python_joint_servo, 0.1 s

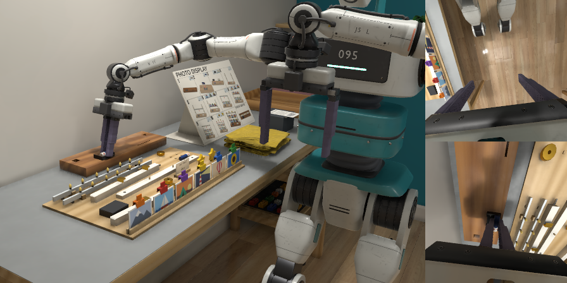R joints 107 105 -120 76 -83 63 149, 301 -698 53, 25 0 -97, 0 100 0, 13. L joints 103 11 -86 85 102 -98 76, 440 -5 262, 0 0 -100, 0 100 0, 128. Torso joints 342. Base. Camera 1330 347 574, -81 -50 -31, -54 84 3
right.servo_j([1.863, 1.841, -2.092, 1.329, -1.455, 1.102, 2.604])
right.gripper.move(0.013)
left.servo_j([1.794, 0.184, -1.492, 1.491, 1.782, -1.705, 1.330])
left.gripper.move(0.128)
torso.move(0.342)
base.move(0.000, 0.000, 0.000)

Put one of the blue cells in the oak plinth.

right.servo_j([1.859, 1.836, -2.105, 1.325, -1.447, 1.087, 2.601])
right.gripper.move(0.000)
